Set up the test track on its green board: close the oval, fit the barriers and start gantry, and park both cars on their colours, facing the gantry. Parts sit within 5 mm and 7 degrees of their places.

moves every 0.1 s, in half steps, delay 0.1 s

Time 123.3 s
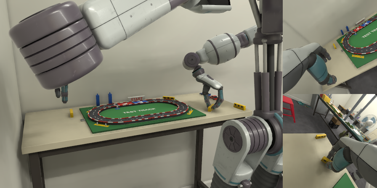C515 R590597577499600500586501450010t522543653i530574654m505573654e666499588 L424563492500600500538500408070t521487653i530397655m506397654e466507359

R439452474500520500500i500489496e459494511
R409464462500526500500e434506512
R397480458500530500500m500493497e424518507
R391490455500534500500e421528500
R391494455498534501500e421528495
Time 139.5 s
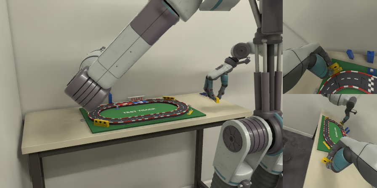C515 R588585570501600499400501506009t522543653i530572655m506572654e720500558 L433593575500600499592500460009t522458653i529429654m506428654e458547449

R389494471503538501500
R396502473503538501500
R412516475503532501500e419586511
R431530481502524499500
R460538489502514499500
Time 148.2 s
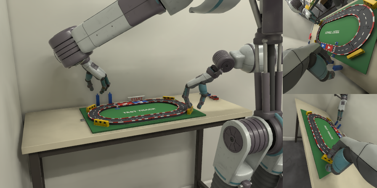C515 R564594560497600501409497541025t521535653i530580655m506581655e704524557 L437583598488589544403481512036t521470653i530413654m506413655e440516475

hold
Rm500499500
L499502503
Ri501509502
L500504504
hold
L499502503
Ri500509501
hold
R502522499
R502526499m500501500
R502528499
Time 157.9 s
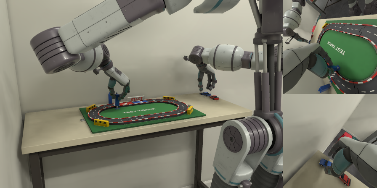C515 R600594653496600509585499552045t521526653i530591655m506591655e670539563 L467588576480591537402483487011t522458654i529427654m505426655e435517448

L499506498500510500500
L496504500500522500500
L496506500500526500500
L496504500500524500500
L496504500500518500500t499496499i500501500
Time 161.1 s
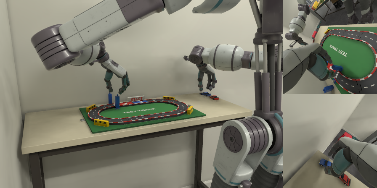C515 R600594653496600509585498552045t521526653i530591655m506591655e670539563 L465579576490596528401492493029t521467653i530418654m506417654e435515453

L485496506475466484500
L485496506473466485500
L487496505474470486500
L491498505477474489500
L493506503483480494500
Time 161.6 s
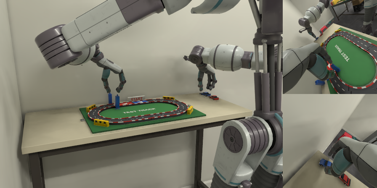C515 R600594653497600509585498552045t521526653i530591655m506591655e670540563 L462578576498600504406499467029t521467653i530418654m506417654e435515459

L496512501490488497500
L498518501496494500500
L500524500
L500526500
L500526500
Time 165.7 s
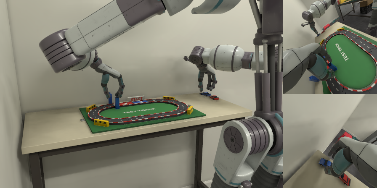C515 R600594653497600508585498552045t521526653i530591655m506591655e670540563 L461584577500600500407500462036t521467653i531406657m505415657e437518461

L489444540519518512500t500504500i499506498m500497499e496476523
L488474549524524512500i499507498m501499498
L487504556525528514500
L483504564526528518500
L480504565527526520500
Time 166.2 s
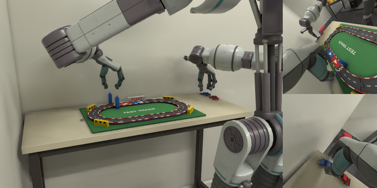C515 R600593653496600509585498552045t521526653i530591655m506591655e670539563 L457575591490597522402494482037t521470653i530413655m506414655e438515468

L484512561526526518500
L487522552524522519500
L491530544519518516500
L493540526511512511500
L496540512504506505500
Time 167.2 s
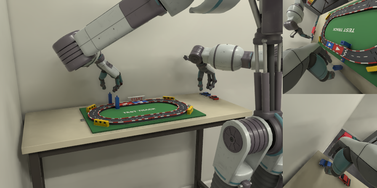C515 R600593653496600509585498552045t521526653i530591655m506591655e670539563 L454583604483589541402482498037t521470653i530413655m506414655e443519476

L500504500
hold
hold
hold
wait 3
L500504500
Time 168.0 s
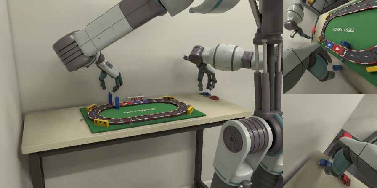C515 R600594653496600509585498552045t521526653i530591655m506591655e670539563 L454583605483589542402482498037t521470653i530413655m506414655e443519476

hold
hold
hold
L500516500
L500532500
L502544499e506510500
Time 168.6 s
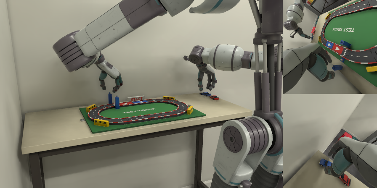C515 R600594653496600509585498552045t521526653i530591655m506591655e670539563 L454585605483589541402482498037t521470653i530413655m506414655e444521476

L502540499
L500538500501498502500
L500534500t500498500i500503500m500503500
L500522500t500494500i500507500m500506500
L499510498t500491500i500509500m500509500
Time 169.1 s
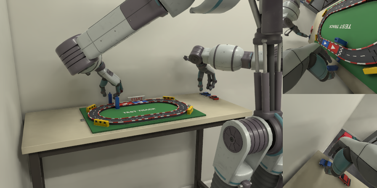C515 R600594653496600509585498552045t521526653i530591655m506591655e670540563 L454595605482589542402481498034t521469653i530415655m506415655e445523477

Lt500490500
Lt500495500i500507500m500506500
Lt500496500m500505500
Lt501495499i500505499m500503499
Lt500499499i500501499
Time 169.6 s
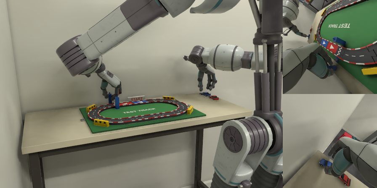C515 R600594653496600509585498552045t521526653i530591655m506591655e670540563 L454595604482589542402481498013t521459654i530426655m506426655e445523476

Lt500497499i500503499m500503499
Lt500494499i500505499m500505499
L500498500t501489497i500508498m500505498
L500486500t500489497m500505498
L503472497t499493498i500502499
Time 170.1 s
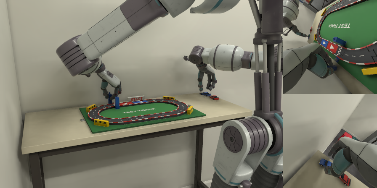C515 R600594653496600509585498552045t521526653i530591655m506591655e670540563 L454595604482589541402481498005t523455653i530434653m506426655e445523476

L511456483500504500500t498497499i500499500m500505498
L520450469499506503500t498499500i500498501
L526458456498508505500t498500500i500497502m501504499
L528476455498508505500t498500500
L520502469498506501500
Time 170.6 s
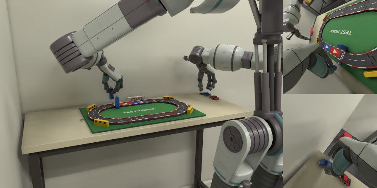C515 R600594653496600509585499552045t521526653i530591655m506591655e670540563 L458585598481589542402479502008t522457653i530431654m506426655e440519469

L508516488t499499500i500499500m500503499
L500516500m500502499
Li500499500
L500500500t500499499
Li500499500
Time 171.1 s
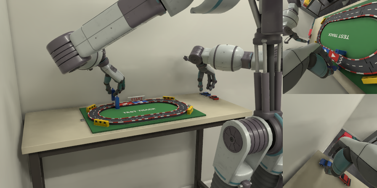C515 R600594653496600509585499552045t521526653i530591655m506591655e670540563 L460587595482589542402479504010t521459654i530430654m506426655e440520468

hold
hold
hold
hold
Lt499498500
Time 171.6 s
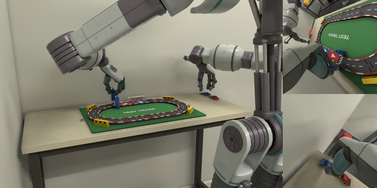C515 R600594653496600509585498552045t521526653i530591655m506591655e670540563 L460587595482589542402479504011t522459653i530429654m506427655e440520468

L500498500
hold
hold
hold
L499504503498492501500
L499510503496484501500
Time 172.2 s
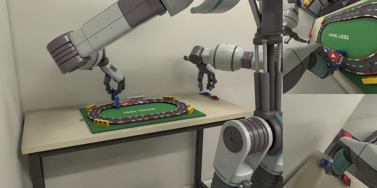C515 R600594653496600509585499552045t521526653i530591655m506591655e670540563 L460587595482589541402479503011t521459653i530429654m506427655e440520468

L503512501496480501500
L504510500498484501500
L501506502500496500500
L498506501500510500500e498494507
L496506500500522500500
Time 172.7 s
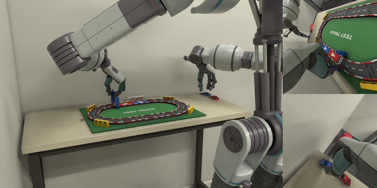C515 R600594653496600509585499552045t521526653i530591655m506591655e670540563 L460589595477590537403478494011t521459653i530429654m506427655e441520468

L495504498500526500500
L496504500500524500500
L498502501500518500500t500497499i500501500
L498506501498512501500t500493498i500503499m500503499
L497508499t501489497i500506498m500505498
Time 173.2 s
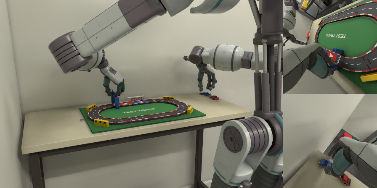C515 R600594653497600509585498552045t521526653i530591655m506591655e670540563 L459590595485590541403478512010t521458653i530430654m506427655e441520471

L499510498500498500500t501487496i500507497m500506497
L499508498500494500500
L500506500t500490497m501508497
Lt500488496i499503499
Lt500487496i499504499m501509496
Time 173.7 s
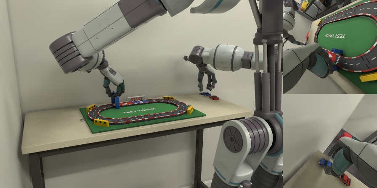C515 R600594652496600509585499552045t521526653i530591655m506591655e670540563 L459591595484590541403478511004t522455652i530436652m506426655e441520471

Li500503499
Lt500488496
Lt499490497i500502499m501507497
Lt499491497
Lt500495499i500501500m500504499
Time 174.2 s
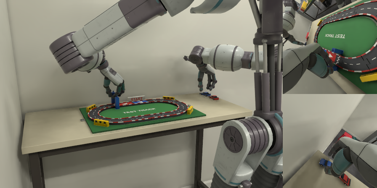C515 R600594653496600509585499552045t521526653i530591655m506591655e670540563 L459591595484590541403478511004t522455652i530436652m506426655e441520471

Lt501500500i500501500m500501500
Lt500501500i500499500m500500499
Lm500499500
L498502501t499500500i500498500m500499500
Lt500501500i500498500m500499500
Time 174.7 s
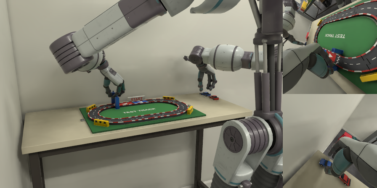C515 R600594653496600509585499552045t521526653i530591655m506591655e670540563 L459591595484590541403478511007t522457653i530435652m506424655e441520471

Lt500505500i500494501m500495500
Lt499511500i500487502m500491499
Lt499509500i500487502m500493499
Li500490501m500498499
Lm500501500
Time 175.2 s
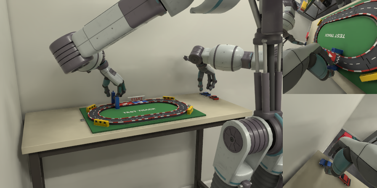C515 R600594653496600509585498552045t521526653i530591655m506591655e670540563 L459591595484590541403478511027t521466653i530421654m505416654e441520471

Li500497500
hold
hold
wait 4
L500490500
L500474500
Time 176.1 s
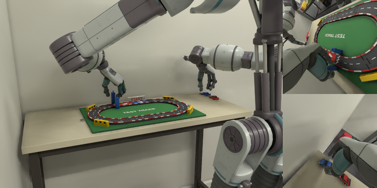C515 R600594653496600509585499552045t521526653i530591655m506591655e670540563 L459591595484590541403478511030t521467653i530417654m505417654e441520471

L500456500
L500444500499498498500
L498450501493492494500
L494468502487482488500
L491486505480474482500
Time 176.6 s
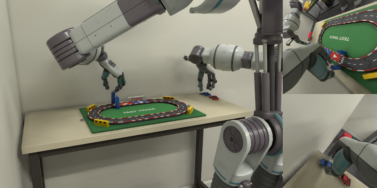C515 R600594653496600509585498552045t521526653i530591655m506591655e670540563 L458580595485592536402482506030t521467653i530417654m505417654e440517472

L488494507478468481500
L488494507478466481500
L487496505477466483500
L489496504477466483500
L487496505475466486500e504490522
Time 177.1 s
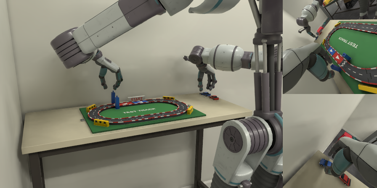C515 R600594653497600509585498552045t521526653i530591655m506591655e670540563 L456579596494599514402497479030t521467653i530417654m505417654e442517477

L487498505479470489500
L491500505483476494500
L496508501488484496500
L498516501
L497520499
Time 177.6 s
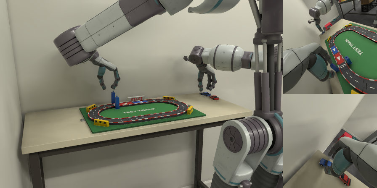C515 R600594653496600509585499552045t521526653i530591655m506591655e670540563 L454580596499600499408499462030t521467653i530417654m505417654e443516481

L499524498500500500500
L500522500
L501522502
L500522500
L499528498i500500501
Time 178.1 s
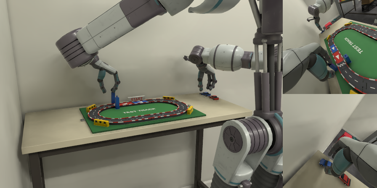C515 R600594653496600509585498552045t521526653i530591655m506591655e670539563 L454584596499600500408499462029t521467653i530418654m505418654e444518481

L497526499i500499501
L498518501
hold
Li500495502m501498502
hold
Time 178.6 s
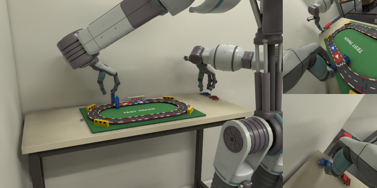C515 R600594652496600508585499552045t521526653i530591655m506591655e670540563 L454586596500600500408500461027t521467653i530421654m506419654e444518482

Li500494502
Li500493502m500497502
Lm500497501
Li500492501
Li500491501
L500522500i500491502m499497502
L500526500
Li500491503m499497502
Li500491502
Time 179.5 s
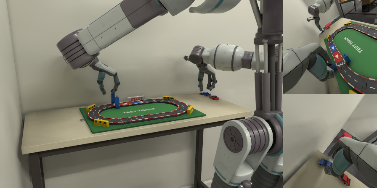C515 R600594652496600509585499552045t521526653i530591655m506591655e670539563 L454586595500600501408500462028t521467653i529419654m506418654e444518481

Li500490502
hold
Lm500496501
Li500489502
hold
Li501489502m500497502
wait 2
L501532502
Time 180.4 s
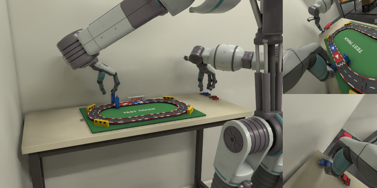C515 R600594652496600509585499552045t521526653i530591655m506591655e670540563 L454586596500600501408501462030t521467653i530418654m506417654e444519481

L501536502
hold
hold
Li500488503m499497502
hold
